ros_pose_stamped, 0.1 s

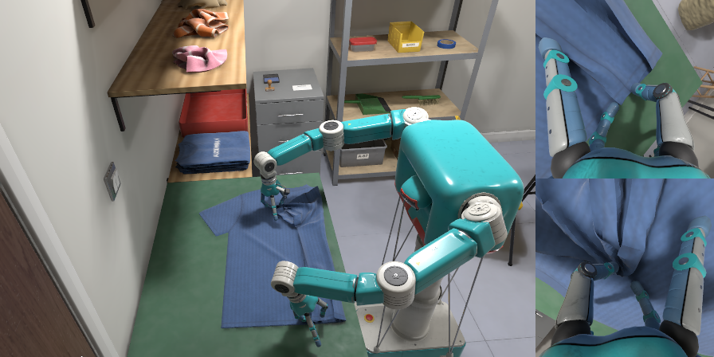R 596 -196 30, -14 0 -99, 99 -2 -14, 28, tips 0 -20 123, 93 0 112, 0 21 123, -96 0 108. L 511 332 29, -41 0 -91, -91 0 41, 29, tips 0 21 123, 92 0 112, 0 -21 123, -95 0 109. Base. Camera 650 1042 1112, -2 -80 -61, -100 6 -4
right_pose: {position: {x: 0.5963, y: -0.1960, z: 0.0304}, orientation: {x: -0.712, y: -0.698, z: 0.050, w: 0.052}}
right_gripper: {position: 0.0277}
right_thumb: {thumb_x: 0.0000, thumb_y: -0.0205, thumb_z: 0.1232}
right_index: {index_x: 0.0927, index_y: 0.0000, index_z: 0.1117}
right_middle: {middle_x: 0.0000, middle_y: 0.0206, middle_z: 0.1234}
right_ring: {ring_x: -0.0960, ring_y: 0.0000, ring_z: 0.1083}
left_pose: {position: {x: 0.5112, y: 0.3317, z: 0.0286}, orientation: {x: 0.691, y: -0.692, z: -0.149, w: 0.148}}
left_gripper: {position: 0.0286}
left_thumb: {thumb_x: 0.0000, thumb_y: 0.0210, thumb_z: 0.1230}
left_index: {index_x: 0.0919, index_y: 0.0000, index_z: 0.1123}
left_middle: {middle_x: 0.0000, middle_y: -0.0210, middle_z: 0.1231}
left_ring: {ring_x: -0.0954, ring_y: 0.0000, ring_z: 0.1094}
base: {forward: 0.0000, left: 0.0000, turn_left: 0.000}

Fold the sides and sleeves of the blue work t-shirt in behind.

right_pose: {position: {x: 0.5969, y: -0.1961, z: 0.0336}, orientation: {x: -0.712, y: -0.698, z: 0.047, w: 0.049}}
right_gripper: {position: 0.0274}
right_thumb: {thumb_x: 0.0000, thumb_y: -0.0206, thumb_z: 0.1226}
right_index: {index_x: 0.0962, index_y: 0.0000, index_z: 0.1083}
right_middle: {middle_x: 0.0000, middle_y: 0.0213, middle_z: 0.1235}
right_ring: {ring_x: -0.0964, ring_y: 0.0000, ring_z: 0.1080}
left_pose: {position: {x: 0.5118, y: 0.3317, z: 0.0313}, orientation: {x: 0.692, y: -0.692, z: -0.146, w: 0.145}}
left_gripper: {position: 0.0292}
left_thumb: {thumb_x: 0.0000, thumb_y: 0.0216, thumb_z: 0.1228}
left_index: {index_x: 0.0954, index_y: 0.0000, index_z: 0.1089}
left_middle: {middle_x: 0.0000, middle_y: -0.0211, middle_z: 0.1230}
left_ring: {ring_x: -0.0968, ring_y: 0.0000, ring_z: 0.1085}
